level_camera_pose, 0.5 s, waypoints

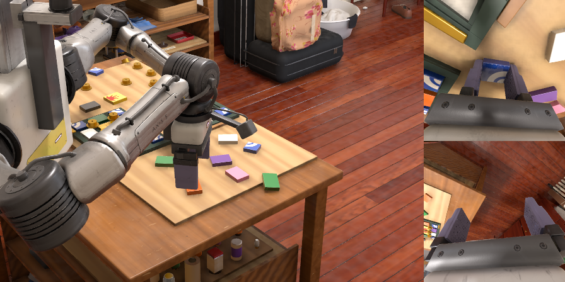R -38 633 1030, 0 100 0, -18 0 -98, 94. L -67 964 1715, 0 100 0, 91 0 -42, 40. Base. Camera 991, 0 49 87, 100 1 0
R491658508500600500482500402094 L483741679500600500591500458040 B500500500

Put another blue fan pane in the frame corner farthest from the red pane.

R490658508 L483736679500600500590500457029
